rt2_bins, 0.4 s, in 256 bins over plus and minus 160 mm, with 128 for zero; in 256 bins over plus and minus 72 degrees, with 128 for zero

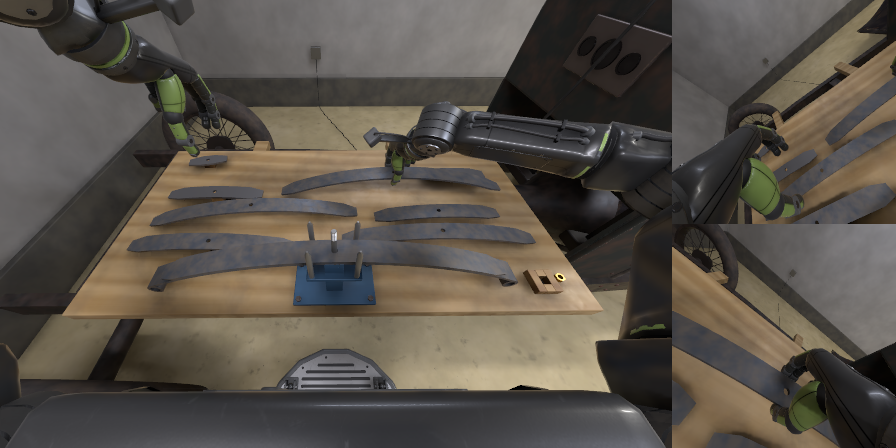R 560 -151 81, 4 0 -100, 100 1 4, 29, tips 15 26 124, 23 73 125, 6 69 125, -10 41 58, -21 41 53. L 442 219 268, 0 -1 -100, -100 -1 0, 65, tips 15 -7 124, 24 -86 125, 6 -87 125, -10 -41 66, -21 -39 60. Base. Head 0 52. Camera 98 0 468, 61 0 -79, 0 -100 0

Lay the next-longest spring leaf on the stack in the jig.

0 128 128 128 128 128 128 217 128 128 128 128 127 128 128 128 128 128 129 127 128 129 127 156 170 137 128 128 128 84 128 128 128 128 128 128 128 128 128 128 128 128 128 128 128 128 128 128 128 128
